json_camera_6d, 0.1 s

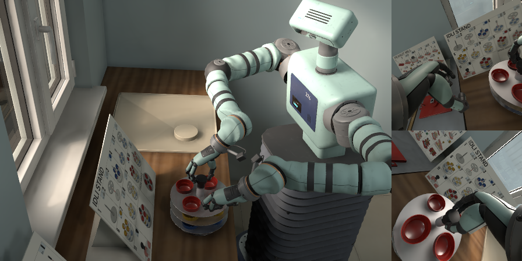R 18 147 1338, -4 81 58, -98 8 -19, 33, tips 13 17 104, 19 63 105, 3 63 105. L 61 205 1161, -16 56 81, 96 -11 26, 26, tips 13 -13 91, 13 -66 92, 6 -37 63. Base. Camera 1070, 5 -81 -58
{"right": {"position": [0.018, 0.147, 1.338], "rotation": [0.204, 0.578, -0.790, -0.978, 0.085, -0.191], "gripper": 0.033, "thumb": [0.013, 0.017, 0.104], "index": [0.019, 0.063, 0.105], "middle": [0.003, 0.063, 0.105]}, "left": {"position": [0.061, 0.205, 1.161], "rotation": [-0.231, -0.819, 0.526, 0.960, -0.105, 0.259], "gripper": 0.026, "thumb": [0.013, -0.013, 0.091], "index": [0.013, -0.066, 0.092], "middle": [0.006, -0.037, 0.063]}, "base": [0.000, 0.000, 0.000]}

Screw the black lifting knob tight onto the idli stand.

{"right": {"position": [0.018, 0.147, 1.338], "rotation": [0.205, 0.578, -0.790, -0.978, 0.085, -0.192], "gripper": 0.040, "thumb": [0.013, 0.013, 0.104], "index": [0.019, 0.065, 0.105], "middle": [0.003, 0.065, 0.105]}, "left": {"position": [0.061, 0.205, 1.161], "rotation": [-0.232, -0.818, 0.526, 0.960, -0.106, 0.259], "gripper": 0.026, "thumb": [0.013, -0.013, 0.091], "index": [0.013, -0.066, 0.092], "middle": [0.006, -0.037, 0.063]}, "base": [0.000, 0.000, 0.000]}
